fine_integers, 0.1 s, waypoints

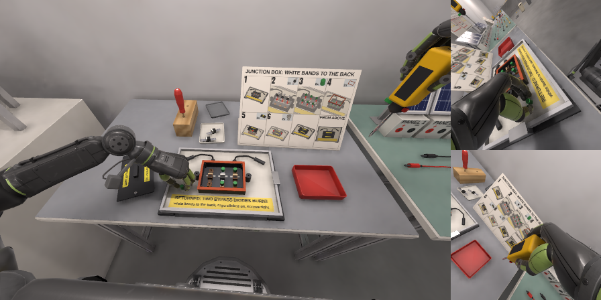R 455 -378 331, 0 0 -100, 94 34 0, 36, tips 17 20 124, 22 71 126, 4 71 125, -12 66 122, -28 67 109. L 349 162 16, 1 -6 -100, -2 100 -6, 15, tips 15 -31 124, 24 -62 125, 6 -61 125, -10 -42 58, -22 -41 52. Base. Head 4 48. Camera 100 4 480, 66 4 -75, 7 -100 0
45468,-37822,33080,-18025,-25691,29,3598,1712,2032,12423,2168,7120,12554,444,7140,12515,-1224,6644,12156,-2768,6731,10941,34859,16213,1601,-274,31308,-883,1505,1491,-3113,12359,2381,-6182,12524,614,-6053,12486,-993,-4171,5756,-2213,-4121,5195,0,0,0,653,8436

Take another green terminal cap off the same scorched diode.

45386,-37755,33232,-17951,-25751,64,2093,1714,5433,11323,2076,5203,12019,404,6064,12188,-1168,6183,12038,-2761,6719,10939,34843,16230,1628,-278,31302,-885,1601,1461,-3064,12362,2377,-6324,12519,613,-6239,12490,-998,-4046,6333,-2112,-3979,5634,-35,-30,-7,682,8432
